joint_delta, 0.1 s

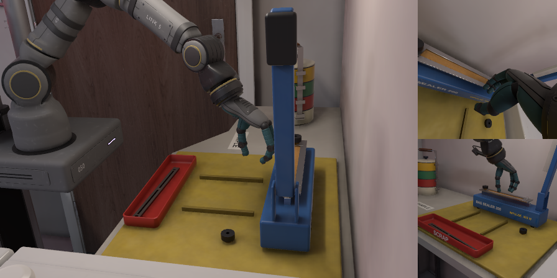R joints -25 35 -40 95 22 22 5, 590 -75 139, -1 1 -100, 90 -43 -1, 34, tips 13 16 105, 18 62 105, 3 63 105. Torso joints 523. Base. Camera 716 -824 491, -26 89 -39, 97 25 -7

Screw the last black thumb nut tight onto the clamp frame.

R788436734537579462170500t500500500i500500500m500500500 B500500500
